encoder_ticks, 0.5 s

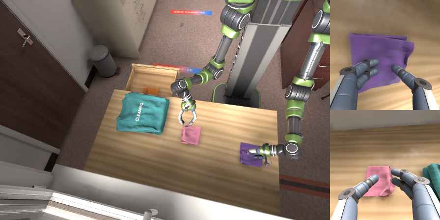R joints 37 10 110 59 -105 58, 570 -402 922, 70 1 -71, 3 -100 2, 27, tips 0 -23 146, 12 21 147, -12 21 147. L joints -6 33 60 60 -86 95, 659 22 805, 0 -34 -94, 1 -94 34, 27, tips 0 23 146, 12 -21 146, -12 -21 146. Torso joints 568. Base. Camera 1013 -312 2022, -41 -20 -89, -22 97 -11
2472,2162,3296,2721,852,2708,27,0,-23,146,12,21,147,-12,21,147,1985,2421,2727,2727,1071,3130,27,0,23,146,12,-21,146,-12,-21,146,568,0,0,2048

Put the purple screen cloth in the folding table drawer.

2472,2162,3296,2721,852,2708,27,0,-23,146,12,22,147,-12,22,146,2005,2406,2751,2729,1049,3128,28,0,23,146,12,-22,146,-12,-21,147,568,0,0,2048
